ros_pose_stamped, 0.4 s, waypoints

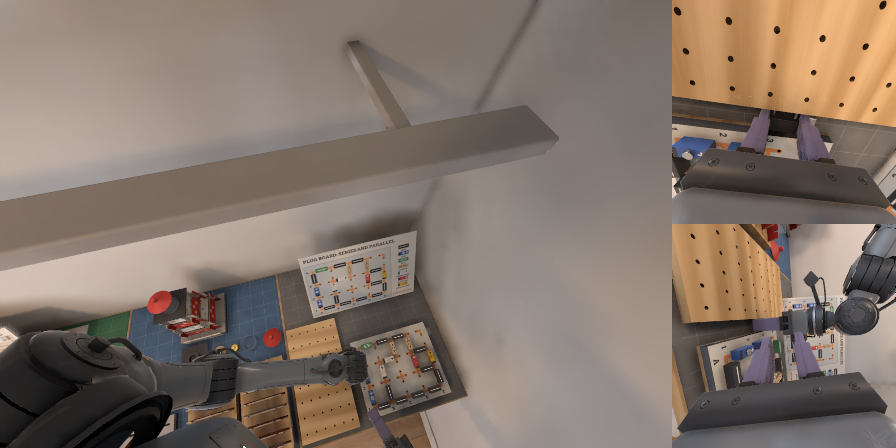R 162 -130 125, 40 87 -30, 13 27 95, 30. L 235 -14 19, 0 0 -100, 70 71 0, 39. Base. Camera 216 35 1020, 42 26 -87, 54 -84 0
right_pose: {position: {x: 0.1617, y: -0.1300, z: 0.1249}, orientation: {x: 0.173, y: 0.787, z: 0.579, w: 0.125}}
right_gripper: {position: 0.0300}
left_pose: {position: {x: 0.2351, y: -0.0140, z: 0.0191}, orientation: {x: -0.380, y: -0.925, z: 0.000, w: 0.000}}
left_gripper: {position: 0.0390}
base: {forward: 0.0000, left: 0.0000, turn_left: 0.000}

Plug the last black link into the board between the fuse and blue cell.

left_pose: {position: {x: 0.2337, y: -0.0156, z: 0.0596}, orientation: {x: -0.396, y: -0.918, z: 0.004, w: 0.002}}
left_gripper: {position: 0.0290}
base: {forward: -0.0001, left: -0.0001, turn_left: 0.000}
